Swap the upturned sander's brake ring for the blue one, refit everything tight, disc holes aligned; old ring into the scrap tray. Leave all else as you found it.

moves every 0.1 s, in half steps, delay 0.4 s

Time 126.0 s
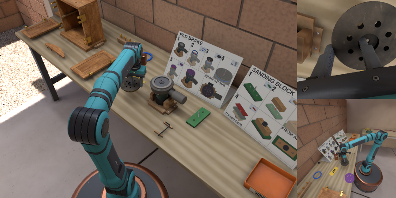C545 R475753521500600499403500525045

R499516498
R499506498
hold
R499500498
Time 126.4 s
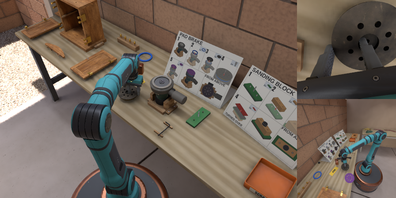C545 R471768522500600499403500525045

hold
hold
R499500498500500500517
hold
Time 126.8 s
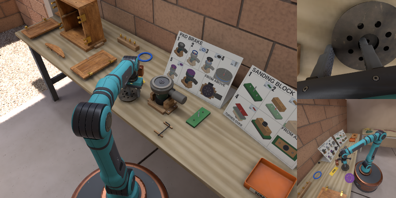C545 R471770522500600500403500525045

hold
hold
R499482498
R501454496502502499500
R504420484502504499500
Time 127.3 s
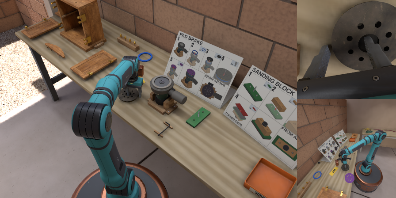C545 R471770522500600500403500525062

R508390467502508499500
R513372449500510500500
R514362438500512500500
R518360434500514500511
R523362432500516500500
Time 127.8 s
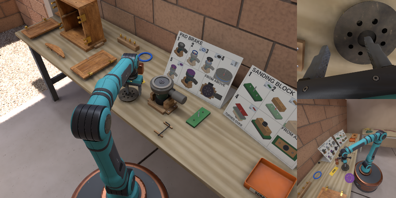C545 R471761521500600500404500527062

R541372438498520501513
R570388447497528499500
R602414465497536499512
R627442482499542498500
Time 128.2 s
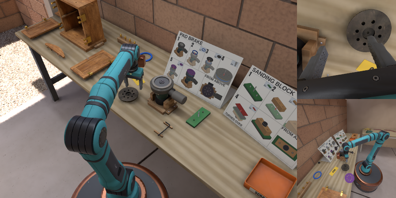C545 R474740511500600501406500534073

R641466493500546500513
R645480501500546500500
R630498502499540498500
R601516502499530498500
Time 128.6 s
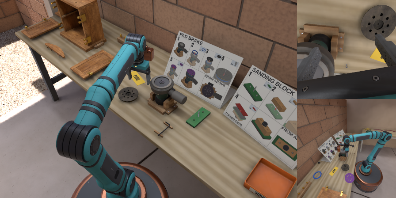C545 R487725505500600500413500549097

R564536502499520498500
R533548500
R514546500
R504530499
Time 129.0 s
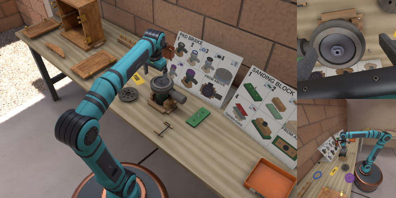C545 R507723505499600500426499567110

hold
hold
hold
R499500499501500499460
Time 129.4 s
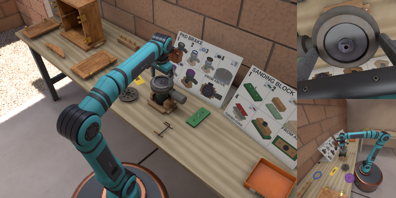C545 R511730505499600500429500570110

R499500499501500499460
R499500499501500499460
R499500499500500500490
R499500499500500500490
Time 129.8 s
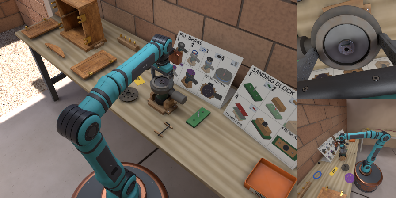C545 R511731505500600500429500570103

R499500499500500500490
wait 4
R499482499
R500466497
R503452492
R510450479500502500500
R524464451500504500500
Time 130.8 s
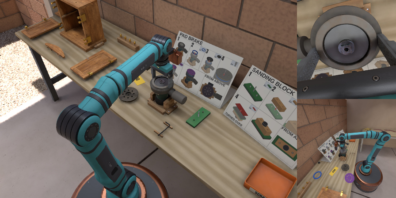C545 R511731505500600500429500570103

R540482421500506500500
R553498392500508500500
R562506373499510499500
R566510367499510499500
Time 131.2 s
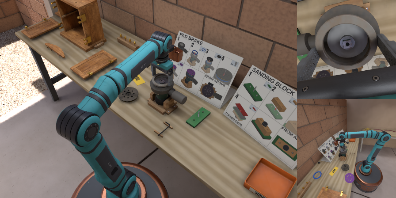C545 R512724504500600500429500571103

R569512365499510499500
R570514363499510499500
R571514362498510499500
R570514363498510499500
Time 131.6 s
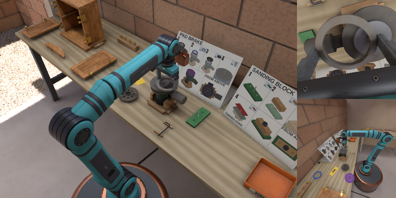C545 R520724488499600501432499574103

R572516364498510499500
R577518367497512497500
R582520371497514498500
R587522373497516498500
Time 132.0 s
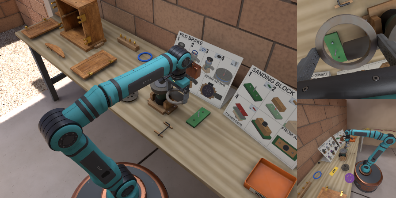C545 R531726468499600501436499577103

R590524375498518499500
R591526378498518499500
R593526379498518499500
R595526380498518499500
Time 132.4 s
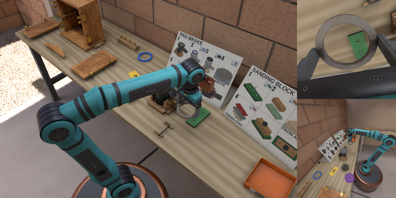C545 R543729448500600501442499581103

R595526380498518499500
R594528378498520499500
R593528380498520499500
R594528379498520499500
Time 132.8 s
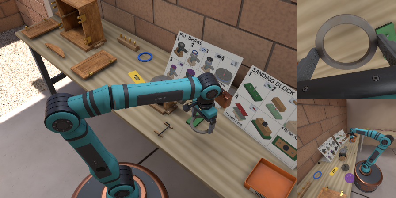C545 R557733430500600501450499586103

R593528380498518499500
R595526382498518499500
R593526382498518499500
R594526381498518499500
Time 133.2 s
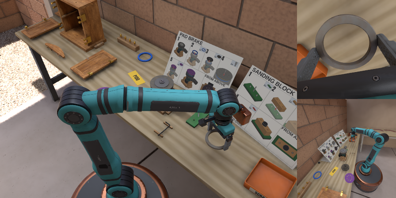C545 R572737411500600501459499591103

R591526384498518499500
R579524397498516499500
R564518417498514499500
R541512447
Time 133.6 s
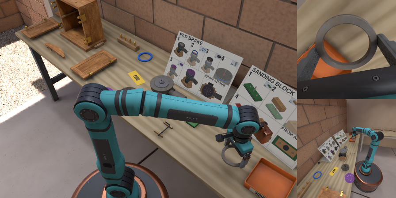C545 R586742393500600501468499595103

hold
hold
hold
hold
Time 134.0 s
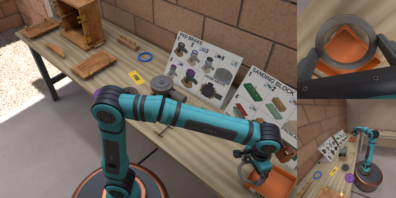C545 R598745378500600501477499597103

hold
hold
hold
R496496501
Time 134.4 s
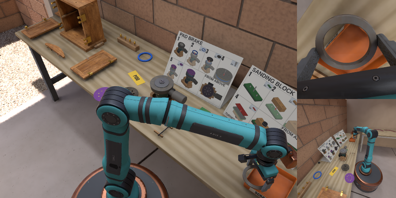C545 R600746376500600500478500597103

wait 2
R523510505
R551526512500498500500
R586546520
R606562522
R598576521
R576586516500498498500
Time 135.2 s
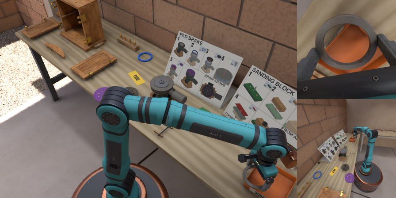C545 R601746376500600500478500597103

R545590511
R519584505
R506562501
R500538500
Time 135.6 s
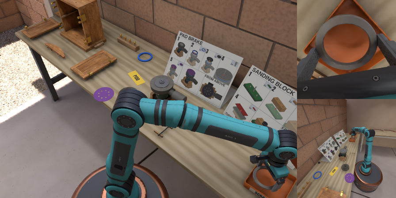C545 R617756380499600500477500597103

R498518500
hold
hold
R498500500
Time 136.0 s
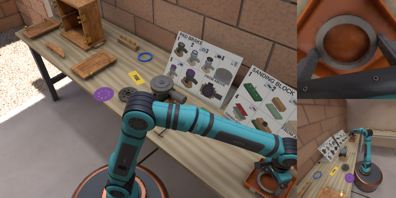C545 R621769380500600500476500597103

hold
hold
R498500500500500500510
hold
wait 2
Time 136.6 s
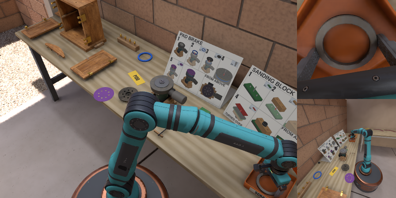C545 R621771380500600500476500597103

R496480501
R496454501
R489424512
R477402534500502500500
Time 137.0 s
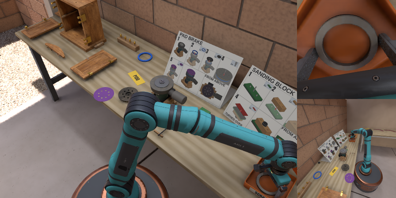C545 R621771380500600500476500597110

R459404564
R442422595500504500500
R429444615500504500500
R424458624500504500500
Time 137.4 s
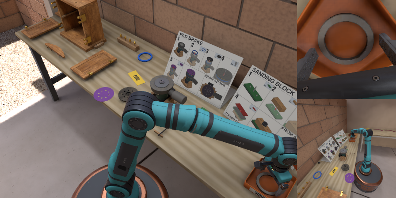C545 R620763382500600500476500597110

R422464626500504500500
R420464628500504500500
R421464628502504500500
R422464629502504500500
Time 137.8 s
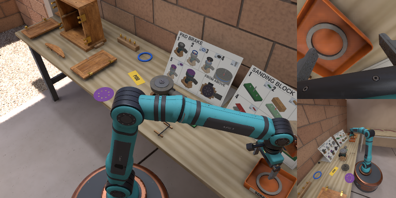C545 R611752398500600500478500598110

R423464627502504500500
R421466627502506500500
R420466627
R421464630502506500500
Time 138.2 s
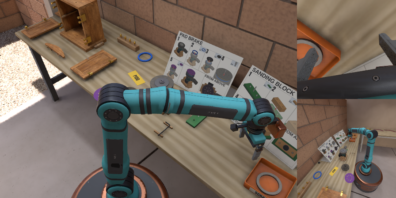C545 R599747417500600500480501598110

R420466630
R421464630502504500500
R422466629500504500500
R422464629500504500500
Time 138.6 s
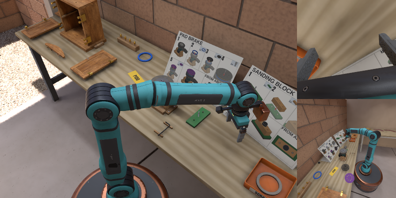C545 R587742437500600500483500599110

R421464629502504500500
R422466630502504500500
R421464628502504500500
R422466628502506500500
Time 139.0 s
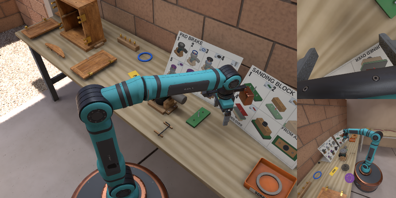C545 R576737457501600499485501599110

R420464629
R421466629502506500500
R422464630
R421466630502504502500
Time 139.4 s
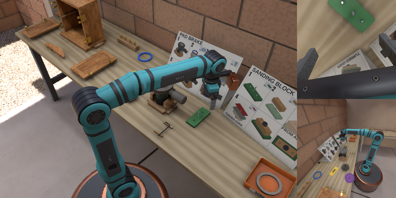C545 R564732477501600499487501599110

R422464631502504502500
R423464629502504502500
R423466629502504500500
R422466630502504500500
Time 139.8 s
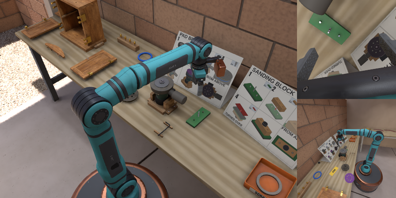C545 R552727497501600499490501600110

R423466630502504500500
R422466630500504502500
R422466631500506502500
R423466631
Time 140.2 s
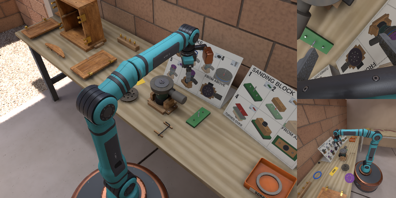C545 R540722517501600500492500600110

R422466630502504500500
R421466628502504500500
R422466628502504500500
R422466629502504502500
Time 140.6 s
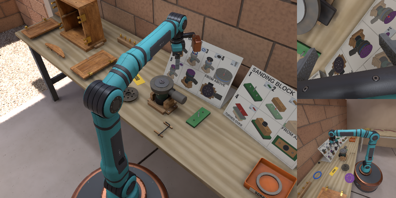C545 R528717537500600499495501600110

R423470629502504502500
R424480630502504502500
R427504626500504500500
R434536619500504500500
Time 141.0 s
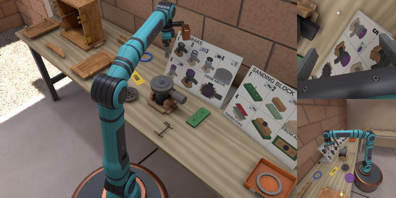C545 R516712557501600500497500600110

R442568609
R451592600
R456606592502502502500
R460614588
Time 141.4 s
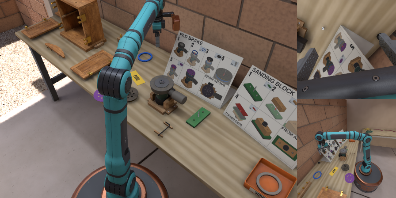C545 R505711577501600500499500600110

R460616586
R460616586500502500500
R460614586
R460614586
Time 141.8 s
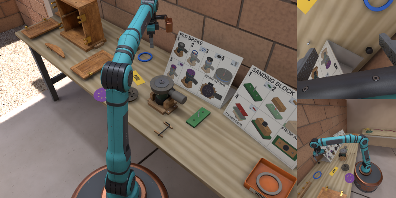C545 R498727592500600500500500600110

R461614586502502500500
R461614584
R467606572
R477596552
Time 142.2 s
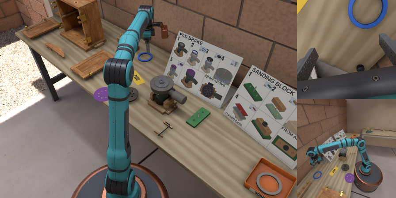C545 R492745606501600499501501600110

R486572528
R494542510
hold
hold
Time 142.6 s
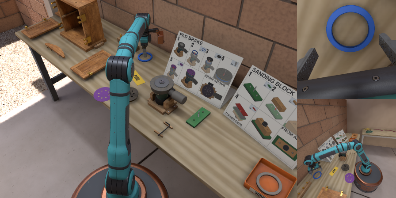C545 R486763618501600500502500600110

hold
hold
hold
hold
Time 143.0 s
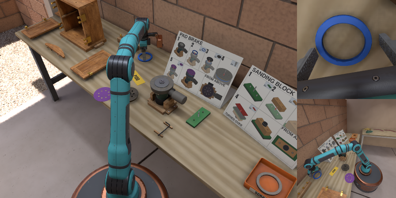C545 R485768620500600500502500600110

R504496496
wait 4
R502502492
R502508488
R502514488
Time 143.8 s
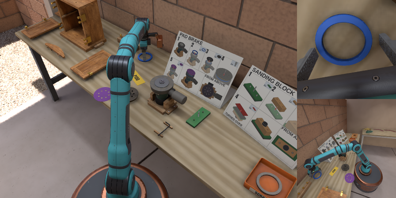C545 R486768620500600500502500600110

R502516492
R500514496
hold
R500504498
hold
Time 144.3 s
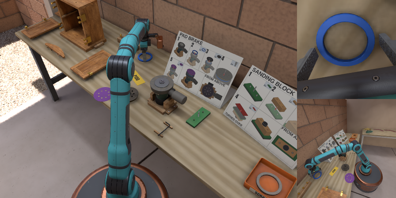C545 R486770619500600500502500600110

R500498498500502500460
R500496498500502500460
R500496498500500500460
R500496498500500500490
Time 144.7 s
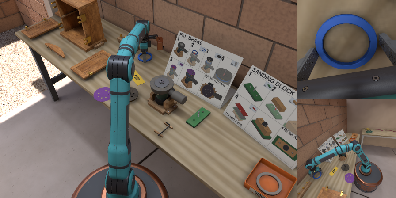C545 R486772619500600500502500600110

R500496496500500500490
R500496496500500500490
hold
hold
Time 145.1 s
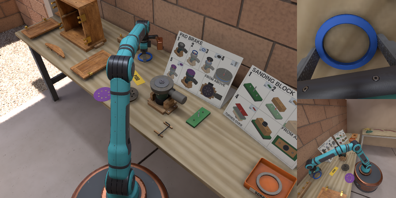C545 R486772619500600500502500600102

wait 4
R502470494500498500500
R504444484500494500500
R507420454500484500500
R509412420502470500500
R513412394500462502500
R513410380500456500500
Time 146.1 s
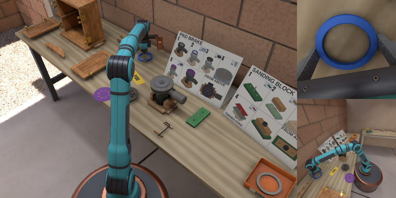C545 R486769618500600500501500600102

R513412377500454500500
R514414377500454500500
R514414374500454500500
R514414375500454500500
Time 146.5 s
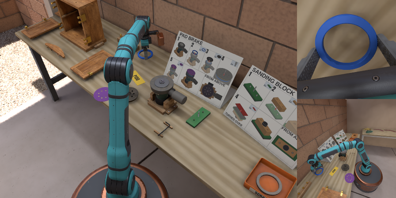C545 R488756605500600500484500599102

R513412375500454500500
R513412375498454499500
R515412375498454499500
R515414376498454499500
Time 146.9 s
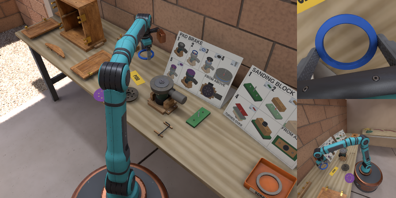C545 R490743586500600501460500592102

R515416375500454500500
R518422372500456500500
R524436367500460500500
R533454363499466501500
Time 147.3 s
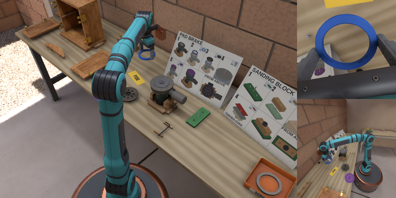C545 R492730567500600500439500579102

R542478361499476501500
R548496360498482501500
R552510360500488500500
R555514361499490498500
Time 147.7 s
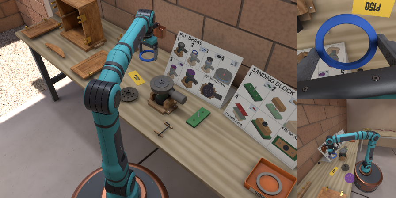C545 R495720547500600501422500563102

R555518362499490498500
R553518368499490498500
R543526390
R532530420
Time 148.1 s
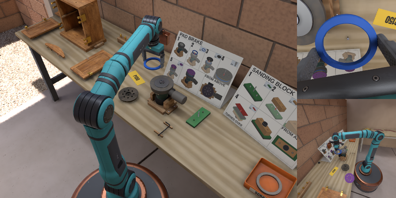C545 R503720526499600500417499556102

R516526454499498498500
R508516479
hold
hold
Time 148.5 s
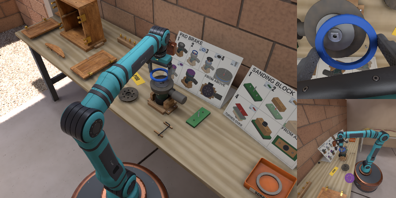C545 R510724508500600500415499553102

hold
hold
hold
hold
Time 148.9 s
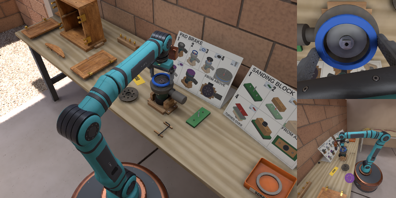C545 R511726505500600500415500552102

R497498499
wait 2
R499504498
R500510500
R500514500
R499514498
R499512498
R499512498
R499512498
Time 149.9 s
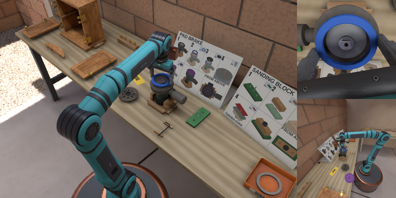C545 R511727506500600500415500552102

R499510498
R499506498
hold
hold
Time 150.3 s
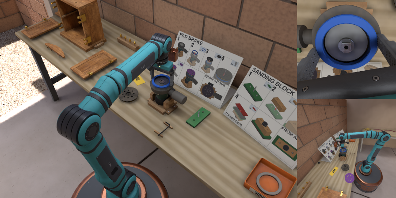C545 R511730506500600500415500552102

hold
R499500498500500500510
hold
hold
